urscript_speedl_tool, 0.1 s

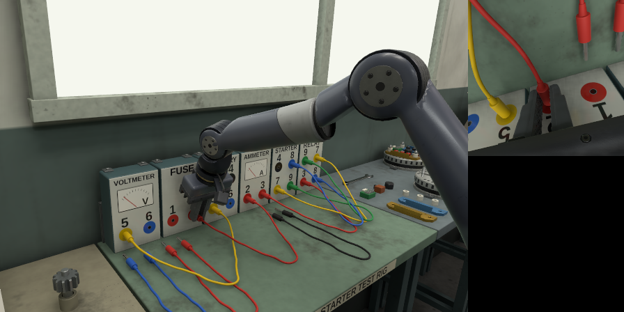R -78 375 776, -25 91 32, -79 0 -62, 13. Base. Camera 423, 1 28 96, 100 -3 0

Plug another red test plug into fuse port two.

speedl(in_tool([-0.016, 0.000, 0.002, 0.00, 0.00, 0.00]), a=5)
rq_move(255)
set_base([0.000, 0.000, 0.00])
